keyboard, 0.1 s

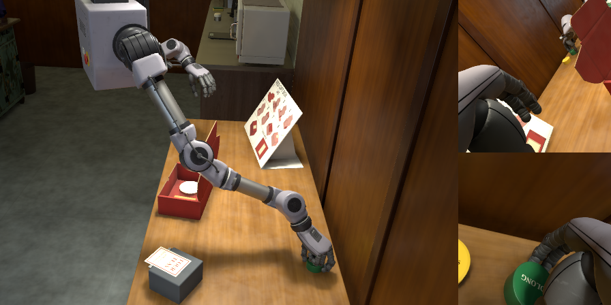R 322 963 1043, 0 100 0, 86 0 -51, 51, tips 15 13 124, 23 79 126, 5 78 126, -11 40 66, -27 38 59. L -85 713 1791, 24 94 -24, -66 34 67, 52, tips 15 -13 124, 24 -81 125, 5 -80 126, -14 -81 121, -35 -81 109. Base. Camera 1763, 2 49 87, 100 -5 0

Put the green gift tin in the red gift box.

R> x15 index 0 -2 0
